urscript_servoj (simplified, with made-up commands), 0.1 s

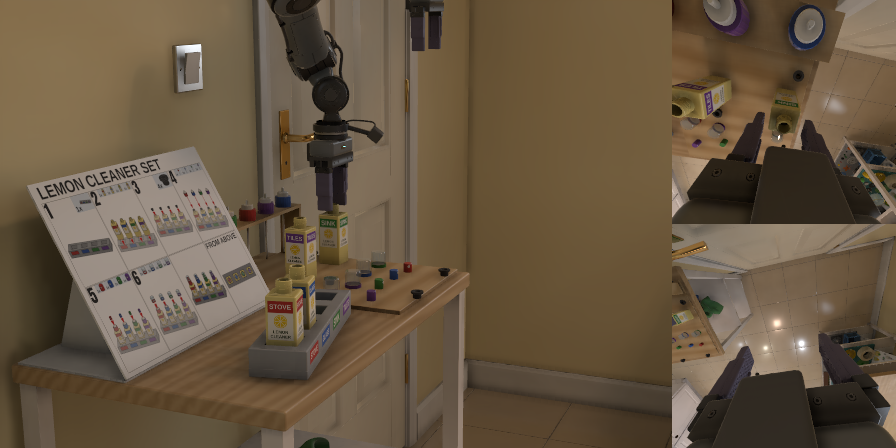R joints -38 111 22 127 -66 3 138, 348 -394 410, 0 0 -100, 0 -100 0, 94. L joints 59 16 -106 82 -62 -26 154, 372 61 129, 0 0 -100, 0 -100 0, 54. Torso joints 759. Base. Camera -477 1834 505, 42 -88 -21, -90 -43 -1
right: servoj([-0.6611, 1.9364, 0.3864, 2.2094, -1.1570, 0.0529, 2.4075])
right: rq_move(0)
left: servoj([1.0312, 0.2830, -1.8413, 1.4379, -1.0769, -0.4540, 2.6828])
left: rq_move(109)
set_torso([0.759])
set_base([0.000, 0.000, 0.0000])

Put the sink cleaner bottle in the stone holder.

left: servoj([0.9952, 0.2634, -1.8552, 1.3682, -1.0241, -0.4547, 2.6282])
set_base([0.000, 0.000, 0.0001])
